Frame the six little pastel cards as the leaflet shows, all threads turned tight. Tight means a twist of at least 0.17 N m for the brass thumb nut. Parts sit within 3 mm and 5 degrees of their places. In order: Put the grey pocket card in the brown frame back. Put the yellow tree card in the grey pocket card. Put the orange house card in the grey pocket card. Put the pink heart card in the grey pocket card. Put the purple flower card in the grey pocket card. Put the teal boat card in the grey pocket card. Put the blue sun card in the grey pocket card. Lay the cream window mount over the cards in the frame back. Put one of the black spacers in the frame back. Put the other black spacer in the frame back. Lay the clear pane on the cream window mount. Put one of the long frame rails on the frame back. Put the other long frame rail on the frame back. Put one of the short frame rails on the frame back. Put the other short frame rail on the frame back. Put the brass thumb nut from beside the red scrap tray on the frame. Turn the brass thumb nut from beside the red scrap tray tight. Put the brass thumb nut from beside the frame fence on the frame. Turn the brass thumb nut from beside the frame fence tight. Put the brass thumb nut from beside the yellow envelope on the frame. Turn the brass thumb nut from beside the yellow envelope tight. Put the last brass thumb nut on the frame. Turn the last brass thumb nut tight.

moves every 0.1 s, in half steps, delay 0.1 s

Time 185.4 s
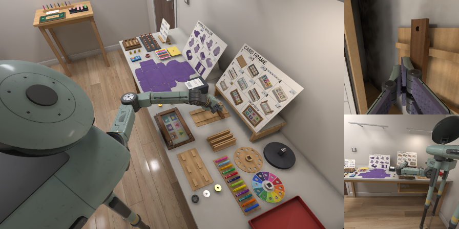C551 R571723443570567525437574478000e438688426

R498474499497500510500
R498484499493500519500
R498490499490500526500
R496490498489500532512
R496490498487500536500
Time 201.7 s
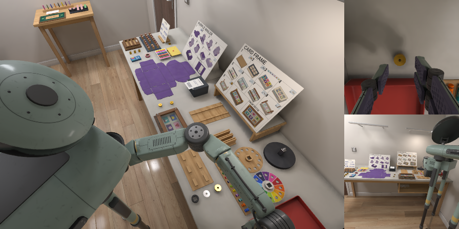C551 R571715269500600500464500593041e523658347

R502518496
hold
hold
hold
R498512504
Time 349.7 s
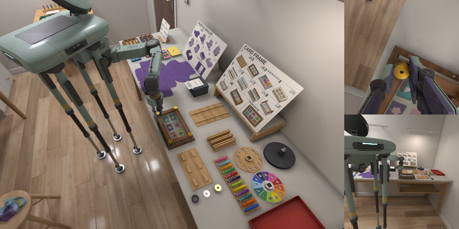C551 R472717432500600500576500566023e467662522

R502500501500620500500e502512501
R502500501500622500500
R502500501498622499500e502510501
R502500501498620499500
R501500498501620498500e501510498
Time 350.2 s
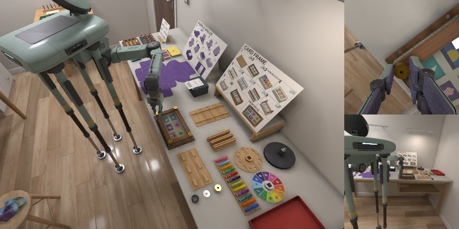C551 R472717432500600500593500463023e468666522

R501500498501622498500
R501500498500622500500e501508498
R500500500500622500500
R500500500498622499500e501506503
R500500500500622500500
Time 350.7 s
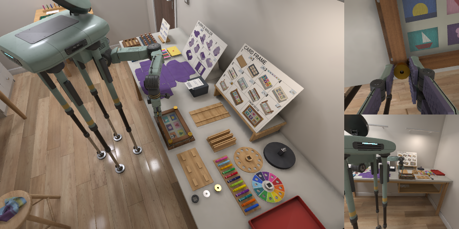C551 R472717432500600500508500400023e468669521

R500500500500618500500e501510498
R500500500500622500500
R500500500500622500500e500504500
R500500500500614500500
R500500500500574500500
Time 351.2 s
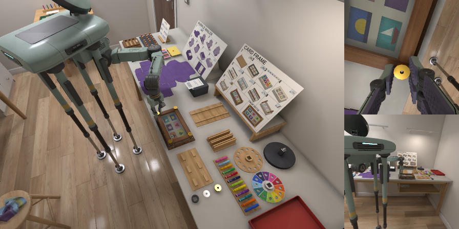C551 R472718432500600500415500447023e468671521

R500500500500528500500
hold
hold
R500500500500450500510e499490502
R500500500500402500500
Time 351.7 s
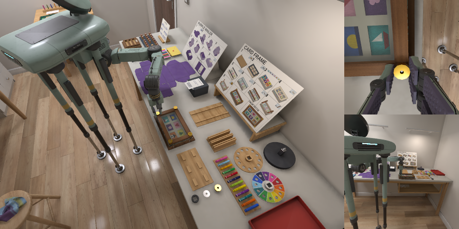C551 R472718432500600500407500464023e469672521

R500500500500380500500
R500498500500380500500e499490502
R500498500500380500500
R500500500500378500500e499488502
R500502500500378500500
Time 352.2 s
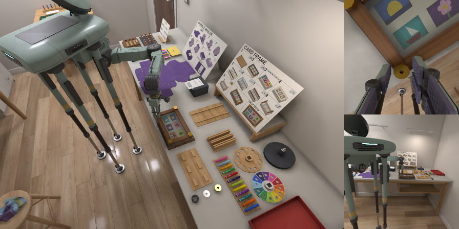C551 R472717432500600500488500401033e468669521

R500500500500382500500e499490502
R500500500500380500500
R500500500500378500500e498488504
R500500500500378500500
R500498500500380500500e498486504
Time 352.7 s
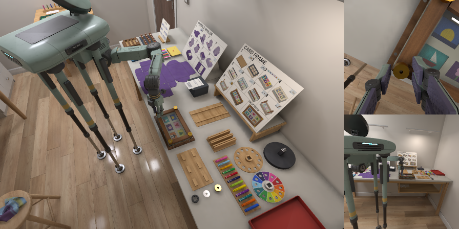C551 R472718432500600500583500444033e468667521

R500500500498378499500
R500500500498380499500e498484504
R500500500499380502500
R500500500499380502500e497482501
R500502500500380500500
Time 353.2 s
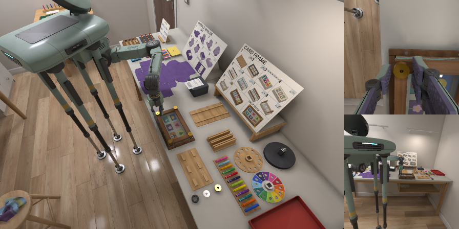C551 R472717432500600500587500550033e468664522

R499498502500380500500e496482503
R500498500500380500500
R502500501500378500500e496480500
R500500500500378500500
R500500500500380500500e495478502
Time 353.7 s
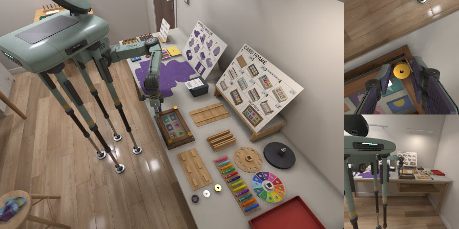C551 R472717432500600500495500600033e467659522

R500500500499380502500
R500500500500396500485e495480502
R500500500500478500500
R498500499500566500500e503510504
R500500500500612500500
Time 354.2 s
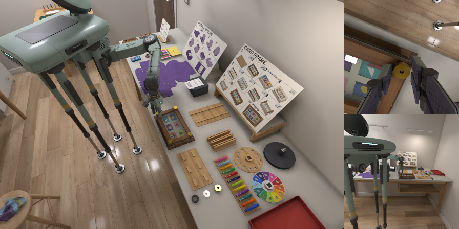C551 R472717432500600500437500578026e466655522

R500500500500620500500e504520500
R500500500500620500500
R500500500500620500494e504518502
R502500501500620500500
R502500501500620500500e503514504
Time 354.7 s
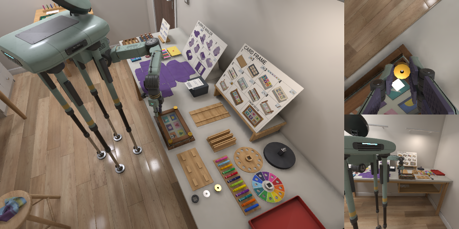C551 R472717432500600500541500591023e467660522

R502500501500620500500
R502500501500620500500e503514499
R502500501500620500500
R502500501500622500500e502512501
R502500501498620499500
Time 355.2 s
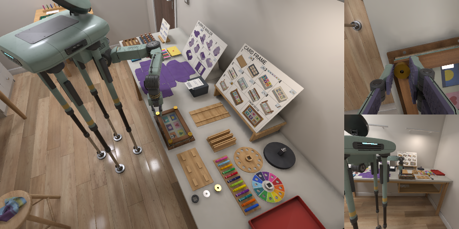C551 R472717432500600500600500505023e468665522

R502500501498620499500e502512501
R503500499501618498500
R503500499501622498500e500504500
R503500499500620500500
R501500498498622499500e501508503
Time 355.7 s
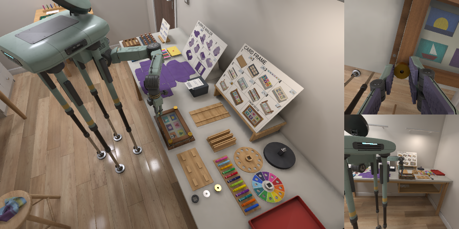C551 R472717432500600500550500413023e468668521

R501500498498620499500
R501500498500622500500e501510498
R501500498500622500500e500504500
R500500500500622500500
R500500500500620500500e501510498
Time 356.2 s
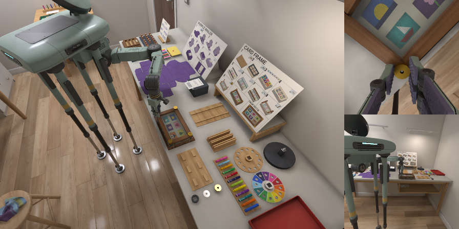C551 R472718432500600500444500417023e468670521

R500500500500610500500
R500500500500572500500e500500500
R500500500500528500500
hold
hold
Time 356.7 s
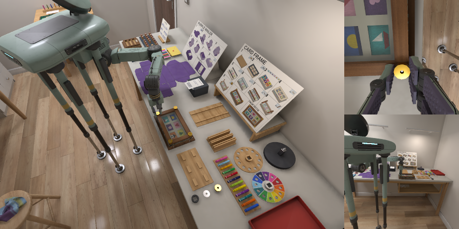C551 R472718432500600500406500467023e469671521

R500500500500450500510
R500500500500402500509e499492502
R500500500500382500500
R500500500500378500500
R500500500500380500500e499490502
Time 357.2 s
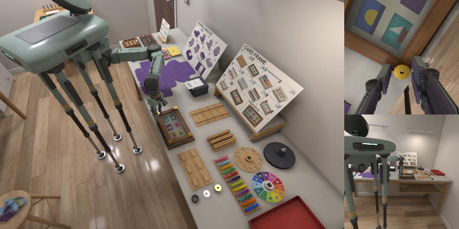C551 R472718432500600500447500415032e468670521

R500500500500380500500
R500500500500378500500e499488502
R500500500500378500500
R500500500500380500500e499490502
R500500500500378500500
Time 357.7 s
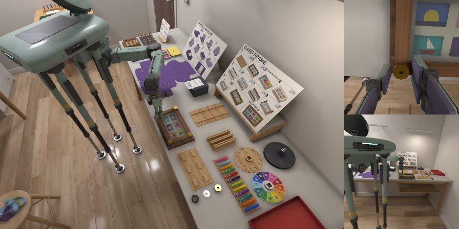C551 R472718432500600500551500414032e468668521

R500500500500378500500e498486504
R500500500500380500500
R500500500500380500500e498486504
R500500500500380500500
R500500500500378500500e497484505
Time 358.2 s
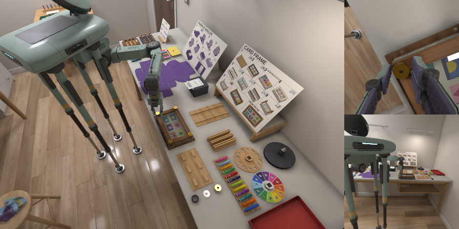C551 R472718432500600500600500508032e468665522

R500500500500380500500
R500500500500380500500e497484501
R500500500500380500500
R500498500500380500500e496482503
R500500500500380500500
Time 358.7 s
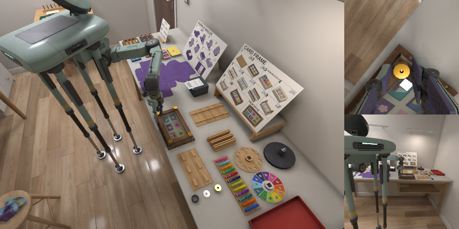C551 R472718432500600500538500593032e467662522

R500500500500380500500e496480505
R500500500498380499500
R500500500498378499500e495476502
R500500500499396502486
R500498500500476500500
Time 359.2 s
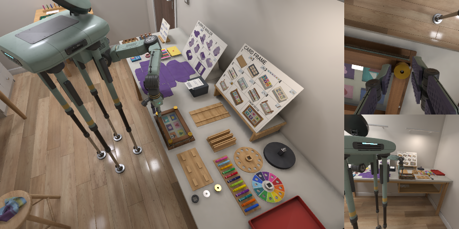C551 R472718432500600500435500576032e466657522

R500500500500568500500e502508501
R500502500500612500500
R500502500500620500500
R500502500500622500500e504520500
R500502500500622500494
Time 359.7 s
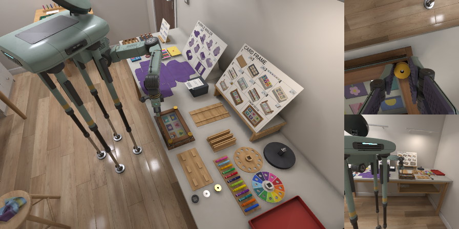C551 R472717432500600500496500600023e467659522

R500502500500622500500e503514499
R502502501500624500500
R502502501501622498500
R502502501501622498500e503516499
R502502501500622500500
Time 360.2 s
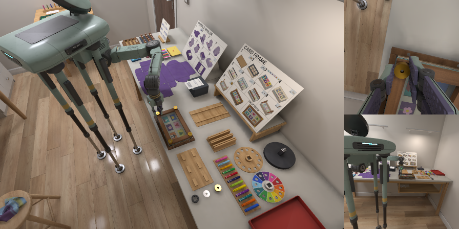C551 R472718432500600500588500548023e468664522

R502502501500622500500e502512501
R502502501500620500500
R502502501500622500500e501508498
R503502499500620500500
R503502499498622499500e501506498
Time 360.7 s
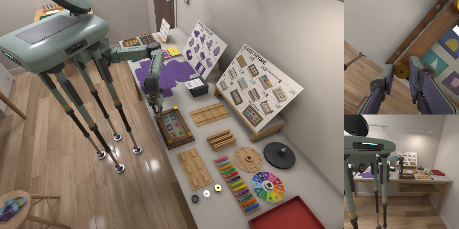C551 R472718432500600500582500443023e468667522

R503502499498620499500
R503502499498622499500
R503502499499622497500e501508498
R501502498499622497500
R501502498500620500500e500504500
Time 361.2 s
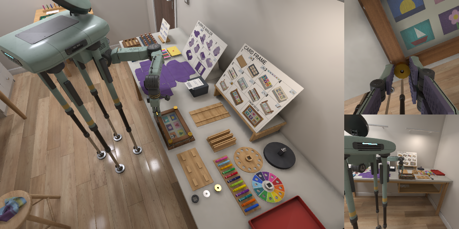C551 R472718432500600500486500401023e468670521

R501500498500620500500
R501500498500622500500
R501502498500614500500e501508498
R501500498500572500500
R500500500500528500500
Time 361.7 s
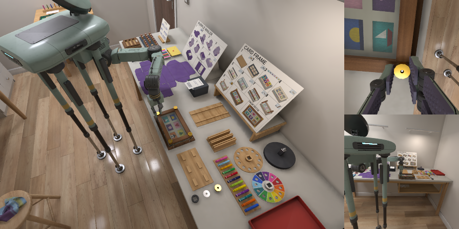C551 R472718432500600500407500462023e469672521

hold
hold
R500500500500452500510
R500500500500402500509e499492502
R501500498500378500500
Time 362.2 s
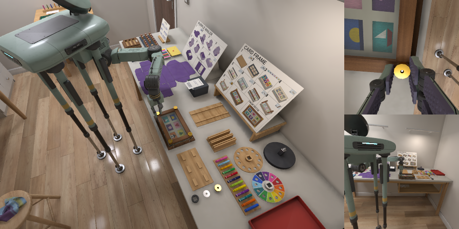C551 R472718432500600500416500446026e469672521

R500500500500378500500e499490502
R498500499500380500500
R500500500500380500500e499490506
R500500500500378500500
R500500500500380500500e499490502
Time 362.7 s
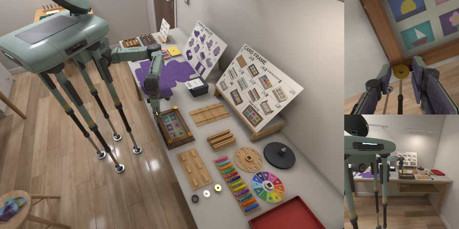C551 R472718432500600500511500401032e468670521

R500502500500380500500
R500500500500378500500e498486504
R500500500500378500500
R500498500500380500500e498486504
R500500500500378500500
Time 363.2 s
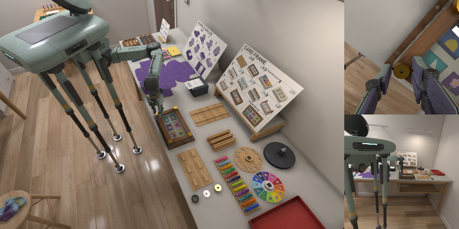C551 R472718432500600500593500464032e468667522

R500500500500378500500e498488504
R500500500500378500500
R500500500500380500500e497484505
R500500500500380500500
R500500500500380500500e497484501
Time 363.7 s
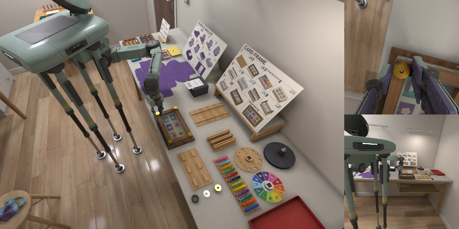C551 R472718432500600500573500568032e468663522

R500500500500382500500
R500500500500380500500e496482503
R500500500498380499500
R500500500498378499500e496478505
R500500500499382502500
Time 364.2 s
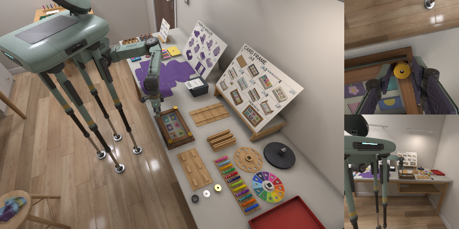C551 R472718432501600500473500596032e467659522

R500500500499396502486e496480500
R500500500500478500500
R500500500500566500500
R500500500500612500500e504520500
R500500500500622500500
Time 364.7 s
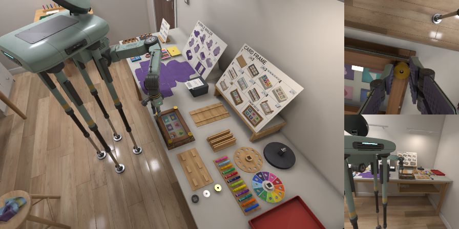C551 R472718432500600500454500589023e467658522

R500500500500622500500e503516499
R500500500500620500494
R500500500500624500500e503514499
R499500502500462500500
hold
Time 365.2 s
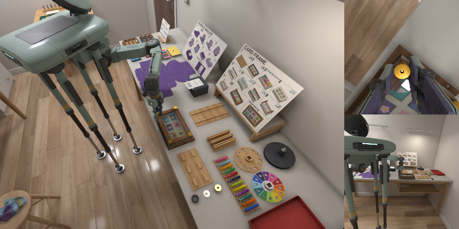C551 R472718432500600500552500585023e467662522

hold
hold
R500500500
R500500500502506501490
R498502499502520501500
R498502499502532501500e499500497
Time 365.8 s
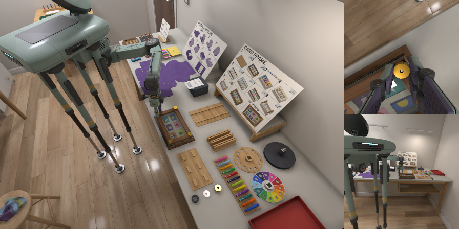C551 R472718432500600500515500599023e467661522

R497502501500536500500
R497502501500534500500
R497502501500526500500
R499502502502518501500
R499502502502516501500
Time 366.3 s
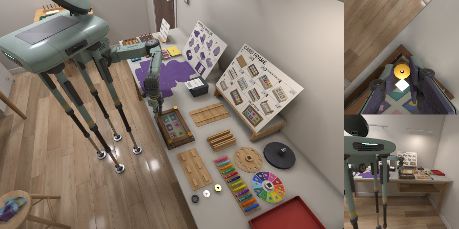C551 R472718432500600500541500591023e467662522

R500502500500514500500
R500500500500514500500
R500500500500516500500
R500500500500526500500
R500500500500532500500e500500500
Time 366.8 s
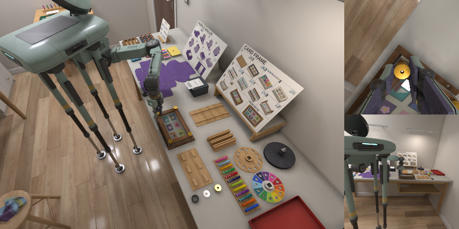C551 R472718432500600500552500586023e467663522

R500500500500524500500
R500500500500516500500
R500500500500514500500
R500500500500514500500
R500500500500512500500
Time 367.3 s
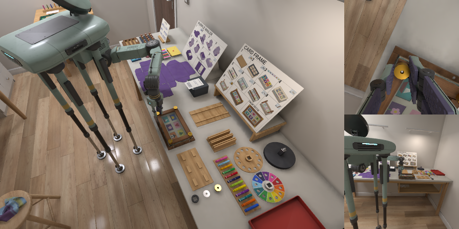C551 R472718432500600500568500574023e467663522

R500500500500516500500
R501500498500526500500
R501500498500534500500
R501500498500538500500e500500500
R501500498500538500500
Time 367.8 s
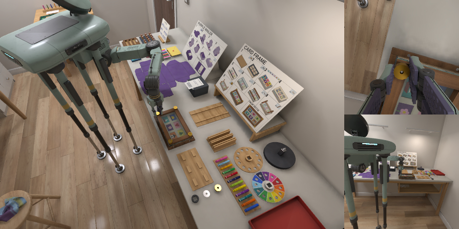C551 R472718432500600501581500559023e468664522

R501500498500538500500
R501500498498534499500
R501500498498526499500
R500500500500518500500
R498500499500514500500
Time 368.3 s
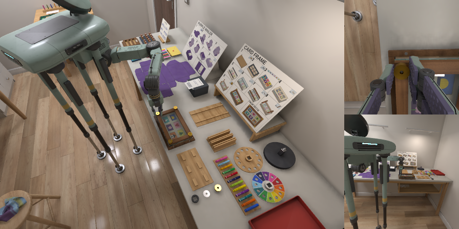C551 R472718432500600500594500533023e468665522

R499500497500514500500
R500500500500496500500
hold
hold
hold
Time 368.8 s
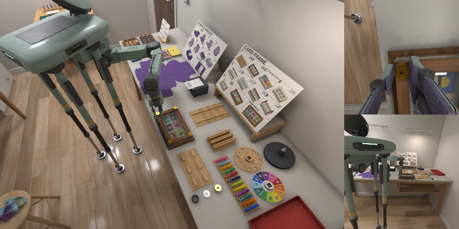C551 R472718432500600501595500531023e468666522

hold
R500500500500500500511
hold
hold
hold
hold
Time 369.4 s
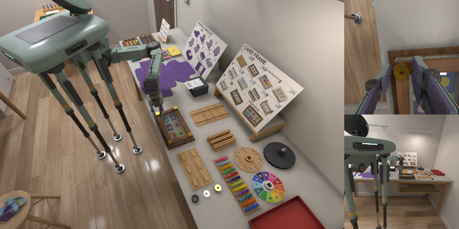C551 R472718432500600501595500531034e468666522

hold
hold
hold
R500500500500500500476
hold
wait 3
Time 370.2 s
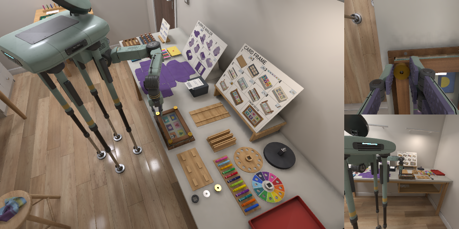C551 R472718432500600501595500531023e468666522

hold
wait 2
R500500500500504500500
R500500500500508500500
R500500500500508500500
R500500500500506500500
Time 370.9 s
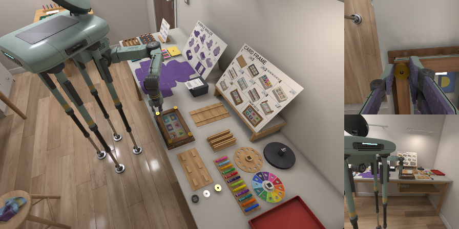C551 R472718432500600501596500529023e468666522

hold
hold
R500500500500502500511
hold
hold
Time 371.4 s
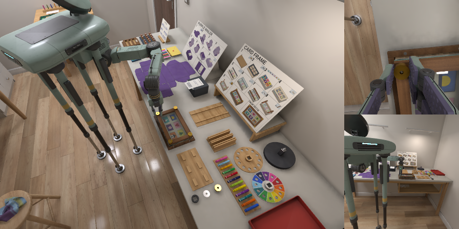C551 R472718432500600501596500528024e468666522

hold
hold
hold
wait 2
R500484500500502500500
R500466500500502500506
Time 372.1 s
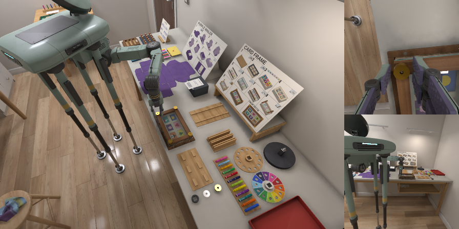C551 R472718432500600501596500527034e468666522

R495442506500502500500e495468502
R488428512500500500517e493460510
R481428522500500500500e493462519
R475438528500500500518e494468522
R473446529e493470523
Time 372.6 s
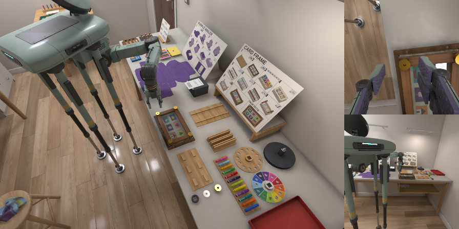C551 R469702435500600500597500526053e467658523

R470448530502500501519
R472450531
R473452529500500500514
R477460525
R483472516
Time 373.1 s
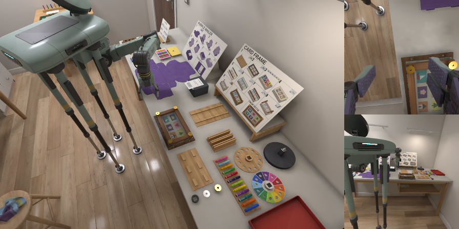C551 R461688443501600500597499526080e465651530

R493486510
hold
hold
hold
hold
